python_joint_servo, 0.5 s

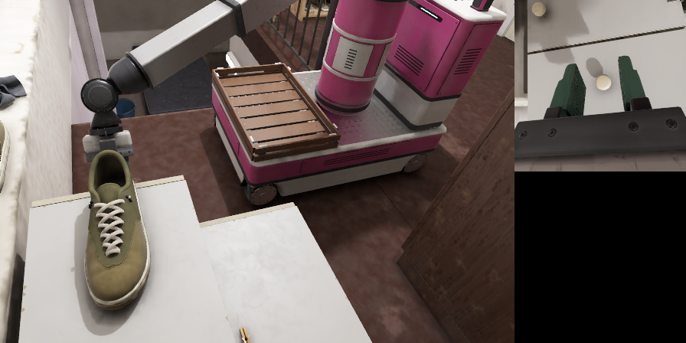R joints -20 72 231 232 36 -64 -85, 837 426 121, 1 56 -83, -100 0 -1, 40. Camera 789 1033 729, -32 -64 -70, -93 35 11
arm.servo_j([-0.346, 1.250, 0.231, 0.232, 0.627, -1.109, -1.477])
arm.gripper.move(0.040)

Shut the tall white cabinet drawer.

arm.servo_j([-0.287, 1.285, 0.203, 0.203, 0.563, -1.172, -1.484])
arm.gripper.move(0.094)
